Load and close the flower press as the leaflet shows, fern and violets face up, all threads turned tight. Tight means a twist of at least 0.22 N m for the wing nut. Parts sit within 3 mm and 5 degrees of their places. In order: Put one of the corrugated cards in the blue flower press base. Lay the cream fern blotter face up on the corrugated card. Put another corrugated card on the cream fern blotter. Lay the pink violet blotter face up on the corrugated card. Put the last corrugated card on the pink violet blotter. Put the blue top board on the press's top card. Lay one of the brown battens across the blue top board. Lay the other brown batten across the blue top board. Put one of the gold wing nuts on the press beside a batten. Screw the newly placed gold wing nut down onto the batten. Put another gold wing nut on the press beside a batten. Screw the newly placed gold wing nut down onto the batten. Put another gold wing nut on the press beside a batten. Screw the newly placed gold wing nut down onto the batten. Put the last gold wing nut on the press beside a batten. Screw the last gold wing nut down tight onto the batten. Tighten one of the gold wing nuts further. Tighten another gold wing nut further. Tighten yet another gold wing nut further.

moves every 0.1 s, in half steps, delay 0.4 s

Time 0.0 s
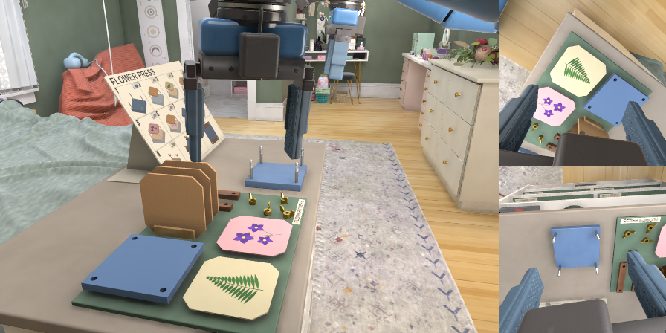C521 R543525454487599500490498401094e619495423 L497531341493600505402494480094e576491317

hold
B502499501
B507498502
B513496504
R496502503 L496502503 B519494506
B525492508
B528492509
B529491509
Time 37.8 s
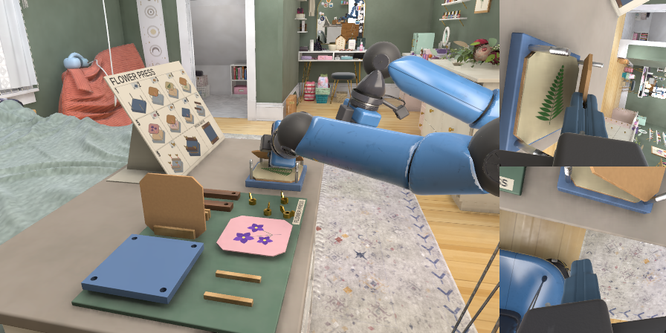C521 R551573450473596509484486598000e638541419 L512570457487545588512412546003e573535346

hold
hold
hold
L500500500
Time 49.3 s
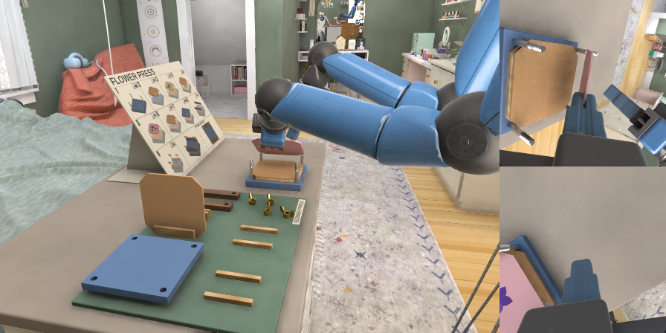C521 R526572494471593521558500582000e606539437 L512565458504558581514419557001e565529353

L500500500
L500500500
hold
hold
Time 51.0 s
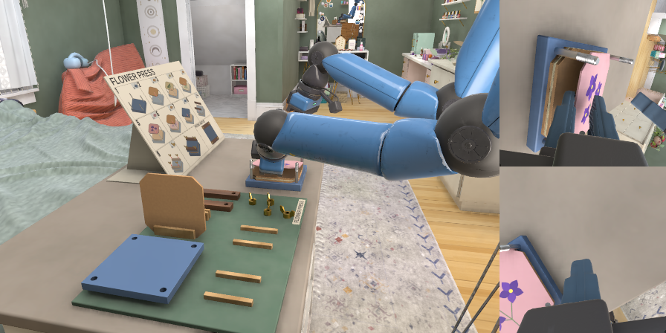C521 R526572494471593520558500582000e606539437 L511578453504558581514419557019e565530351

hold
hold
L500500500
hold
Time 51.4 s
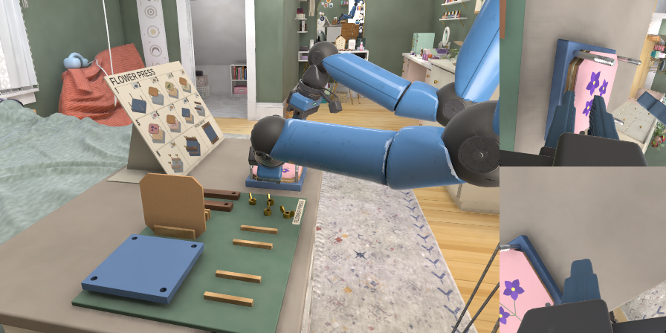C521 R526572494471593521558500582000e606539437 L509578448504558581514419557019e566532348

hold
L497488492497500501500
L493476483494498503503
L481472472485496508500
L470472462474494511500
L463470455468492513500
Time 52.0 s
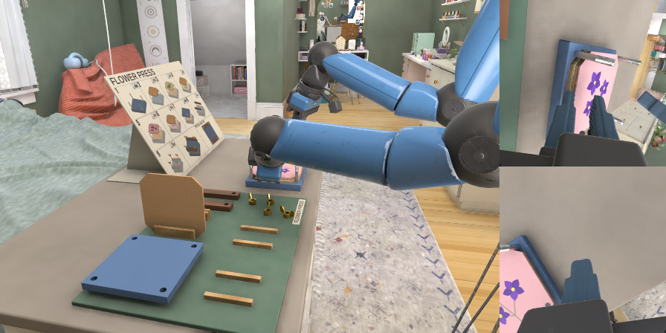C521 R526572494471593520558500582000e606539437 L509578448504558581514419557019e566532347

L458472451467494514500
L455470449467496516500
L453468443468498517500
L449468439468500517500
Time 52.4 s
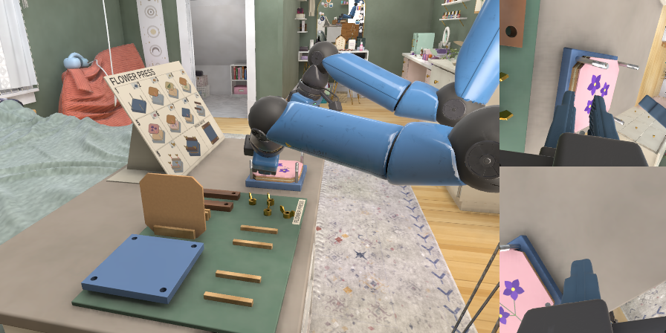C521 R527572494471593520558500582000e606539437 L504572441497570572517430569022e566532346

L442466433467502519500
L440466430470504518500
L437464426471504516500
L436466423471502516500
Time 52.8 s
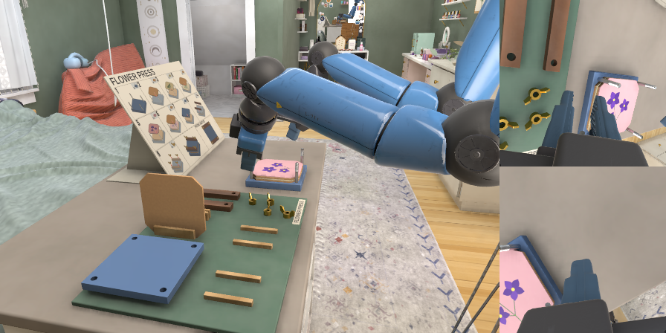C521 R526572494471593520558500582000e606539437 L494565429485584553523451584022e563530348

L435470423472500515500
L437476426473496508500
L442480431472492506500
L459486449478492504500
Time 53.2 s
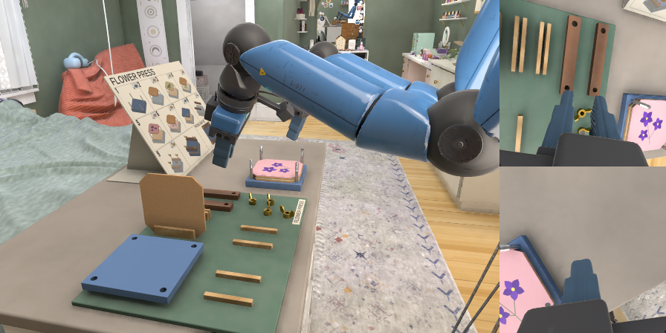C521 R526572494471593520558500582000e606539437 L480557413474591533530475592022e557527348

L476492469486494501500
L490496485
hold
L501500498500498500500
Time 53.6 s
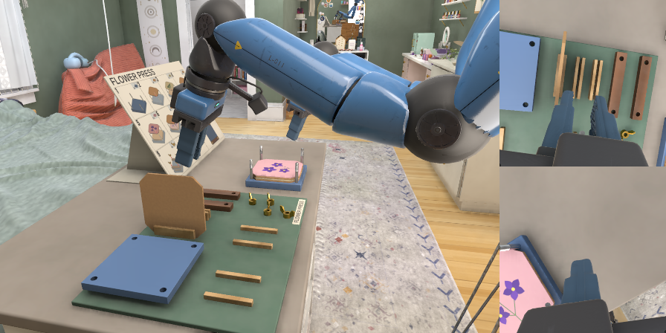C521 R526572494471593521558500582000e606539437 L467552397467594514527496596022e550523349

hold
hold
L499504502
L496508503
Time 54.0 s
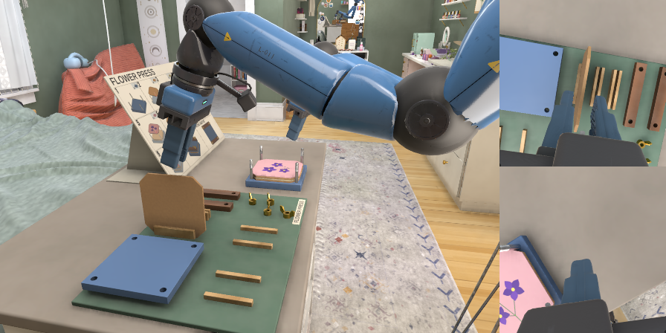C521 R527572494471593520558500582000e606539437 L465552394467594509525500597022e549522349

L494516503
L491522504
L490524502
L490524502
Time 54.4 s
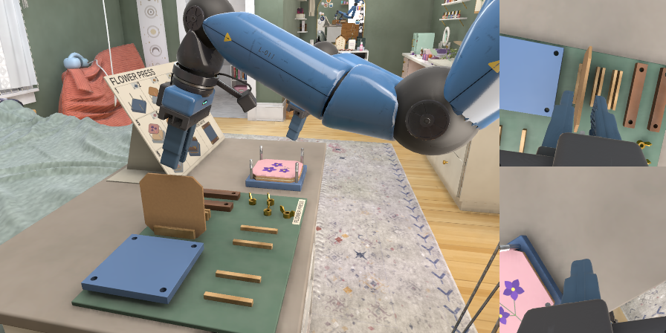C521 R526572494471593520558500582000e606539437 L465553395467594509525500597022e549522349

L492522503
L495518502500500500478
L495512502
L497508501
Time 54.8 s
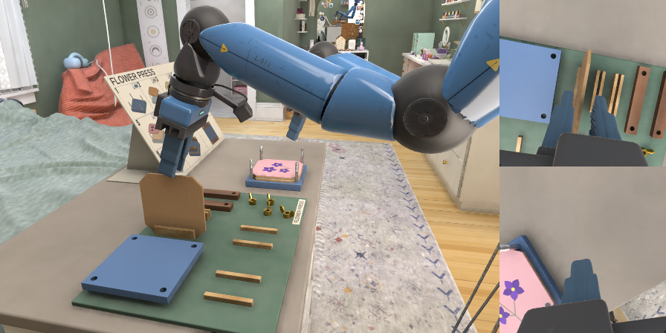C521 R526572494471593520558500582000e606539437 L463557395467594509525500597022e548521350

hold
hold
hold
hold
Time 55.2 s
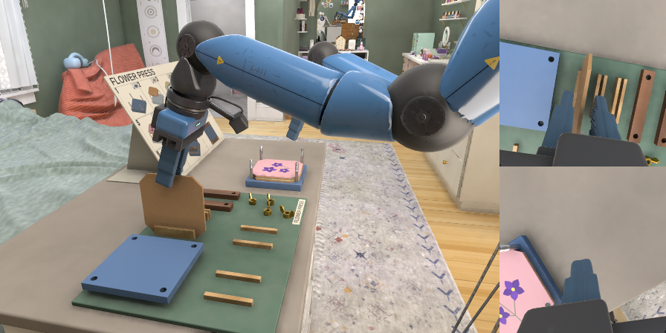C521 R526572494471593520558500582000e606539437 L461561396467594509525500597022e548521350

hold
hold
L500492500
L500484500
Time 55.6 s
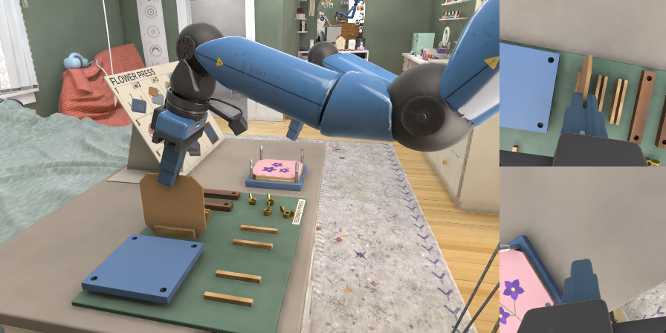C521 R526572494471593520558500582000e606539437 L461562396467594509525500597003e548521350

L500470500
L504458502
L513454514507500499500
L525458529514500496500
L542470549522500493500
L555480567531500492500
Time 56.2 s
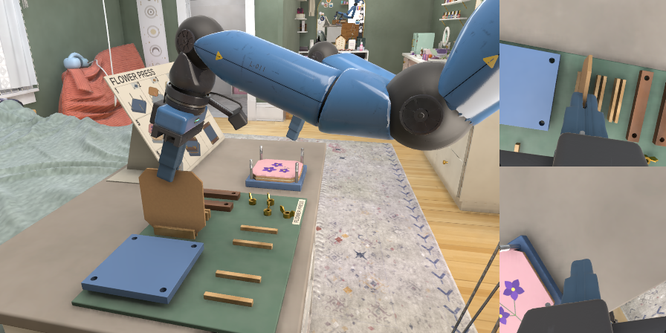C521 R526572494471593520558500582000e606539437 L461557396467594509525500597003e547520350

L562486576536502492500
L562488576537502490500
L564492577537500490500
L562492576537500490500
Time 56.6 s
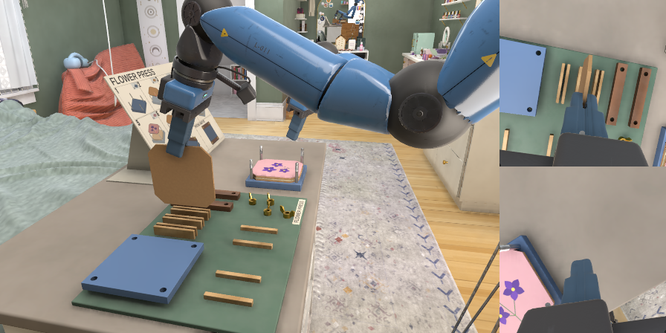C521 R526572494471593520558500582000e606539437 L468549404470593521524486596003e550522351

L562494576537500490500
L563496574537500490500
L561502573538500493500
L558508569538500493500
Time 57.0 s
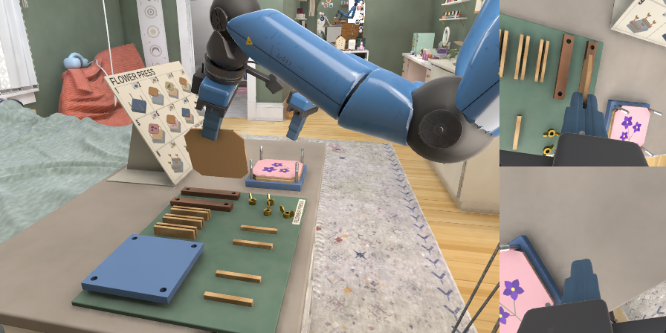C521 R527572494471593520558500582000e606539437 L482547421476586546523459588003e557527350

L558520567537500490500
L553530562537500490500
L545538556536502492500
L538540547531502494500
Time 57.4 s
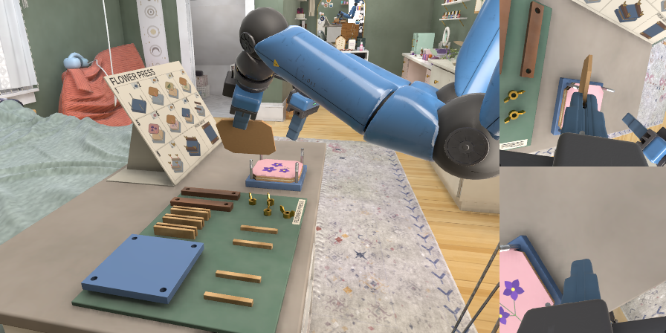C521 R526572494471593520558500582000e606539437 L496547438482571568519435573003e565531348

L526530532522500496500
L517520518514498499500
L508510506
L502502501
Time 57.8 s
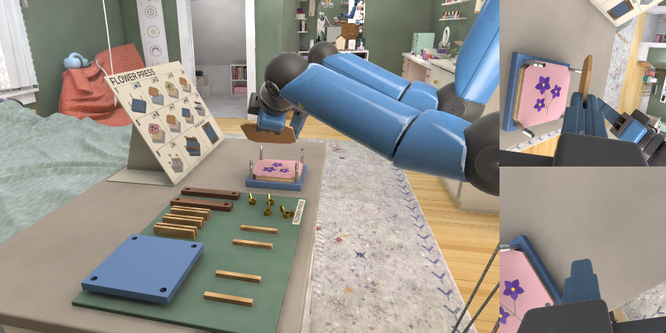C521 R527572494471593520558500582000e606539437 L507553451487552585514416553003e572534345

hold
hold
L500506500501500498500
L501514503
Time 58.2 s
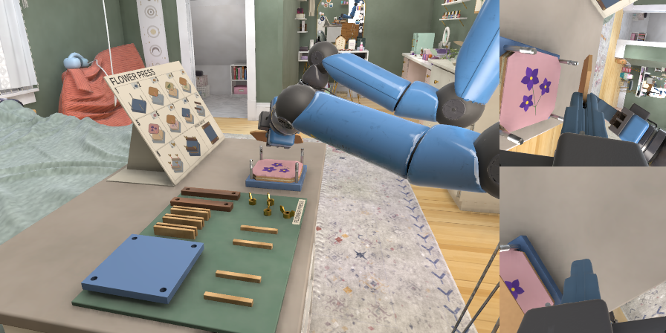C521 R527572494471593521558500582000e606539437 L511557454487544589512412546003e573535345

L503524504
L502534505500502500500
L502538505
L502534505
L503528504498500499500
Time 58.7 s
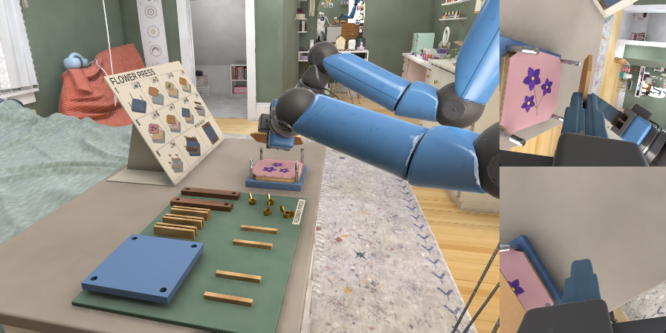C521 R527572494471593520558500582000e606539437 L511559455487544589511412545003e573535345

L503520504
L503510504
L502506501500500500518
hold
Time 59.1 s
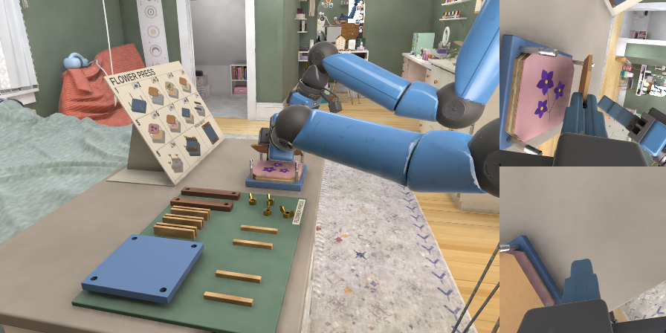C521 R526572494471593520558500582000e606539437 L511567456488544589512412545003e572535346

hold
hold
hold
hold
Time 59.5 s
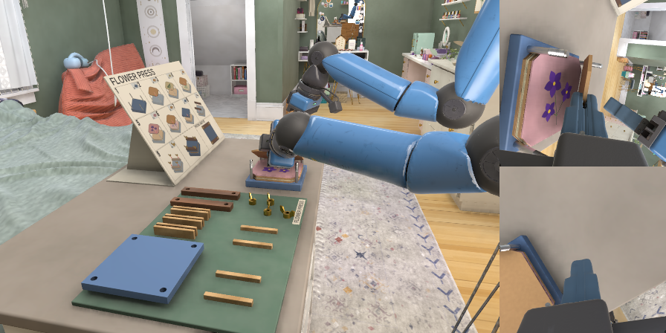C521 R526572494471593521558500582000e606539437 L511570457488544589512412546003e572534346

L500500500
L498504499
L499510497
L498520495
L498528490
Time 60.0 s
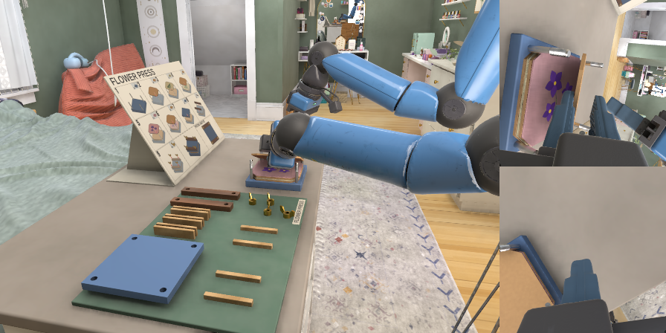C521 R527572494471593520558500582000e606539437 L511570457488545589512412546021e572534346

L497526485
L494522477
L493512471
L494504469
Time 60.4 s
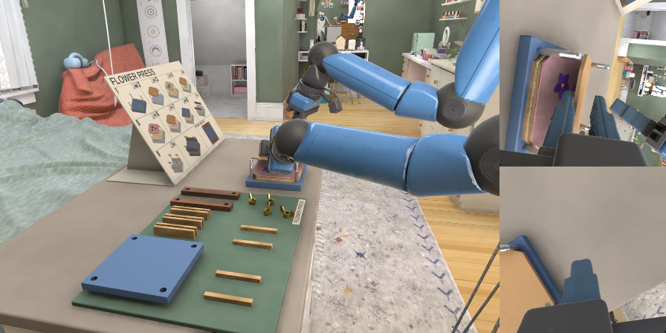C521 R527572494471593520558500582000e606539437 L511574456488545589512412546021e572534346

L494500477
L496498486
L498498495
hold
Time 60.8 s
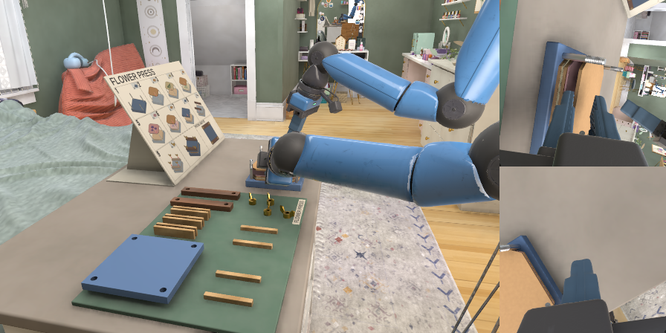C521 R526572494471593520558500582000e606539437 L510577450488544589512412546021e573535343

hold
hold
hold
L501484494
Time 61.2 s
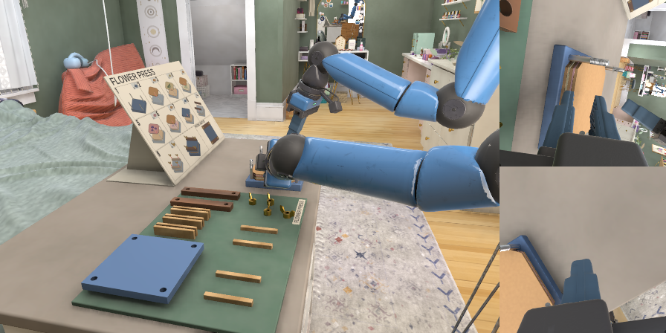C521 R526572494471593520558500582000e606539437 L509577448488545589512412546021e573536342

L501468489
L501456494
L501448498
L501458498
L500474500
L500488500
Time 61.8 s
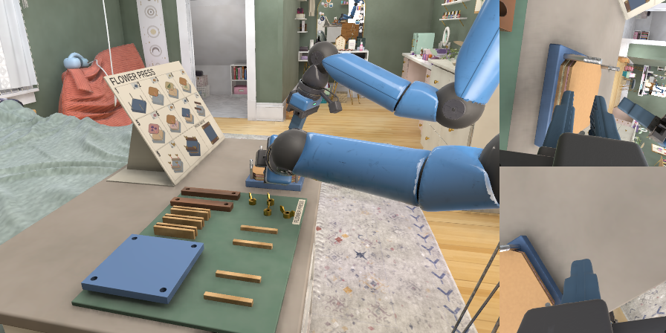C521 R526572494471593520558500582000e606539437 L509572446488545589512412546021e574537340

hold
hold
L500498500
B500499500
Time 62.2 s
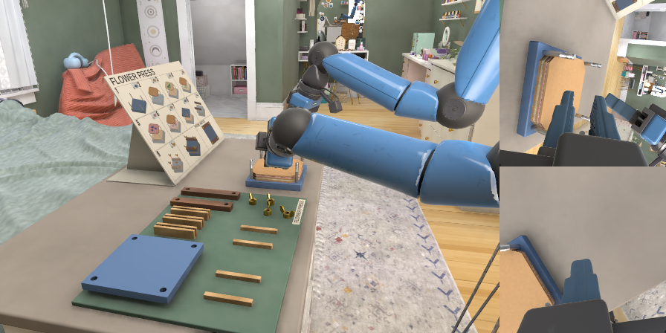C521 R527572494471593520558500582000e606539437 L509564446488545589511412546021e575537340

B504491500
B510478501
B515465501
B518457501
B519457501
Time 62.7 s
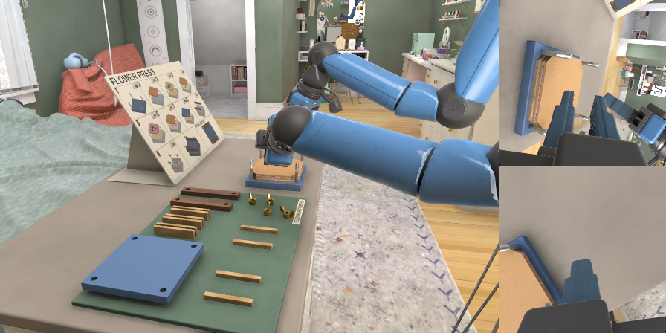C521 R526571495471593521558500582000e606539439 L509564447488544589512412545021e575537342

B516465501
B509479500
hold
hold
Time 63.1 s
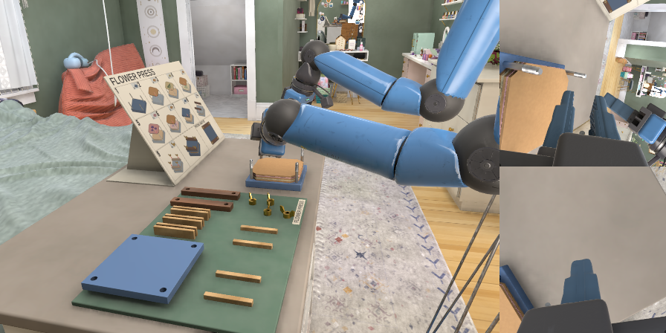C521 R523572515471593520557500582000e603539457 L506565467488545589511412546021e572537360

hold
hold
hold
hold
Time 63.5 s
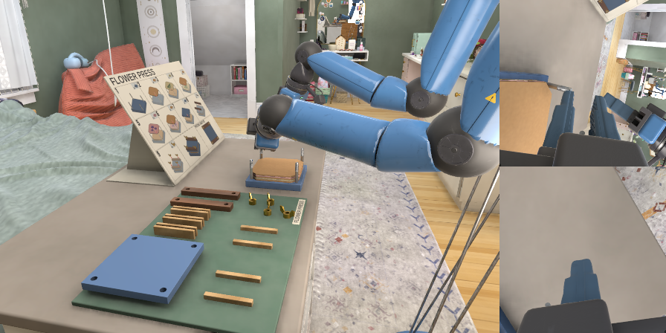C521 R522572520471593520557500582000e602539463 L505564472488545589511412546021e571537366

hold
hold
hold
hold
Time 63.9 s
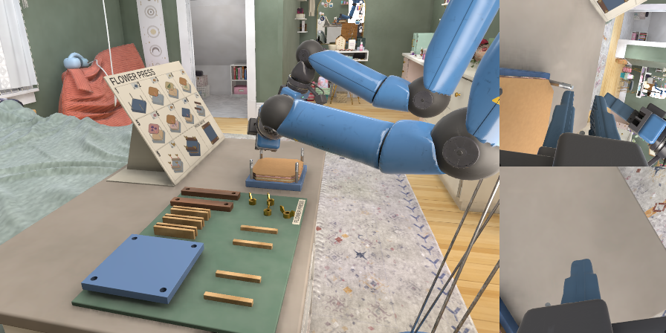C521 R522572520471593520557500582000e602539463 L505565472488545589511412546021e571537366

R494496490497500501530 L499486502500500500479
R487492473495500502500 L499468502
R478482448494500503500 L496446498499500502500
R469472422491498504500 L489432490496500503500
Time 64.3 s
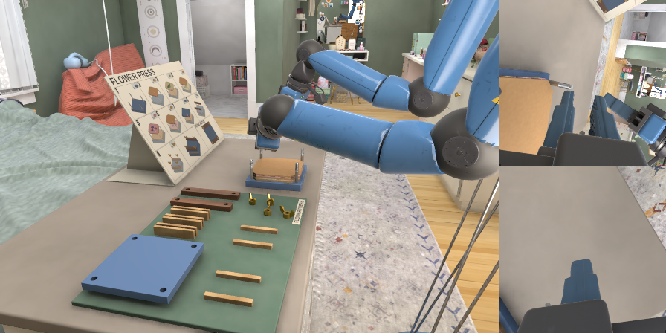C521 R522572519471593521557500582000e602539463 L505564471488544589511412546021e571537366

R461468407488498505500 L465452468491498509500
R457470402486498506500 L439484448483498516500
R456476400486498506500 L425506433478498520500
R456480400488498505500 L420516424476498519500
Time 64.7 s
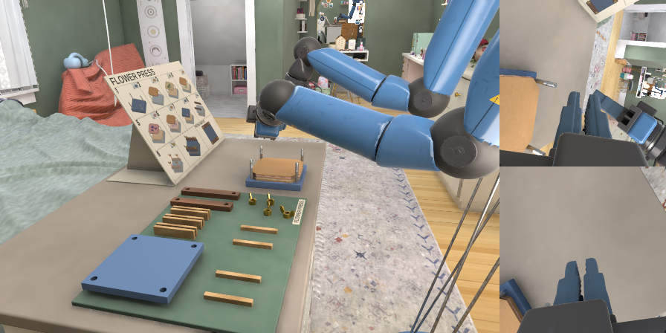C521 R517568509468594516557506582023e601539461 L504553471487546588512413547000e570537366

R457484398486498504500 L425520420475496518500
R457486398486496506500 L428516417473496517500
R455490397485496508500 L431514412474496516500
R455494397485496508500 L435514409473498513500
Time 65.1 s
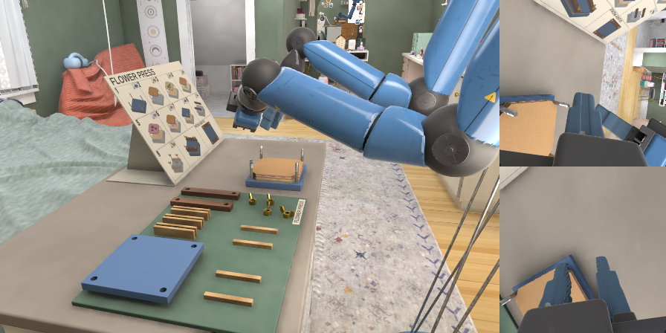C521 R508562486464593506556516582030e598539458 L488553457479556580523423560000e565535365

R456496395485494508500 L441514406474498511500
R455496397485494508500 L442510404475496509500
R454498394482494509500 L447510400473496508500
R456500395481494510500 L452510398472496506500
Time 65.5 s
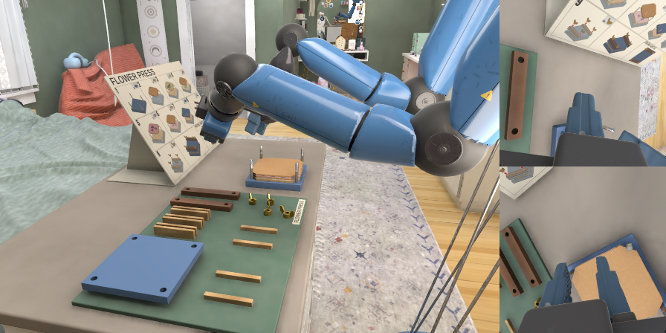C521 R497560463460591495553527581030e594538454 L473557437470568567530440574000e560534362

R457504398478494511500 L458508396473496504500
R457508401477492513500 L462506396474498502500
R457512402476492515500 L467506395474498502500
R458516408474492516500 L471504392475496500500
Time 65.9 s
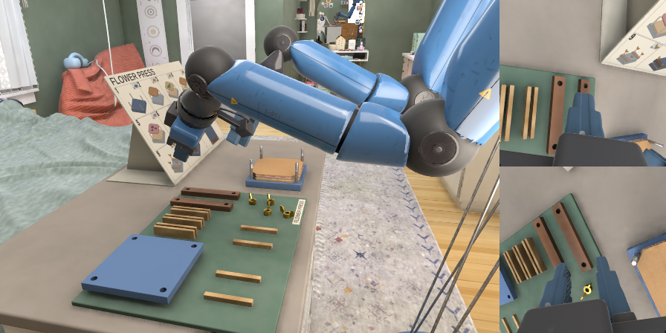C521 R487560440455587482547540578030e589536450 L461559415464578552531458585000e555532359

R461520411471490516500 L476502390476496499500
R463524415470490518500 L482500389474496498500
R465530421472490519500 L486500389475496496500
R467534421469490520500 L491500389478496495500
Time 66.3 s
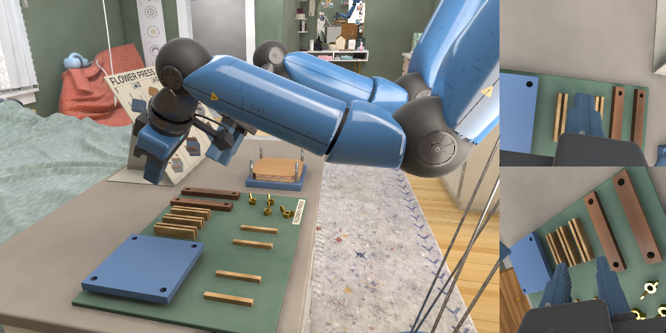C521 R478563418448578464538558572030e586535446 L453561391462586535530475592000e551531354

R469532430469490520500 L496506396479496493500
R474530439473492517500 L500516410481496492500
R481524458482494513500 L501544442488498496500
R489514478488496510500 L501566473494498499500
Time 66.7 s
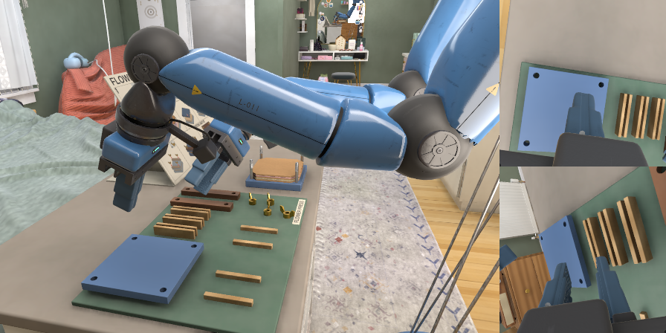C521 R470570399443560444523577559030e583533443 L450561366464591518527492596000e547529349

R495506493 L502560492
L500538500
L501518503
L502504501
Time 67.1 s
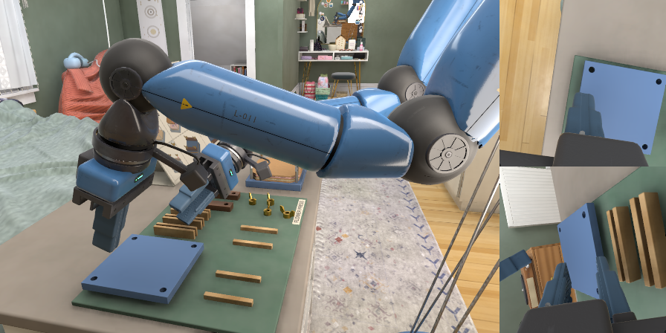C521 R465575388441545433512587547030e577530441 L449570352467594509525500597000e547530346

hold
hold
L500504500
L499510502
